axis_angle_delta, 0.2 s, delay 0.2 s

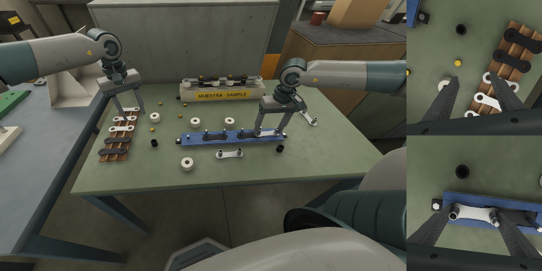R 458 -454 39, 0 -1 -100, 30 95 -1, 92. L 683 59 109, 0 0 -100, -26 97 0, 63. Camera 128 -30 533, 61 -23 -75, -36 -93 0

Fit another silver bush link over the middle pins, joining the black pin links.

right position: 0.0 0.0 0.3; rotation: 0.18 0.98 0.07 0.1; gripper: 10.3
left position: 0.0 0.0 0.0; rotation: 0.35 0.75 -0.57 0.1
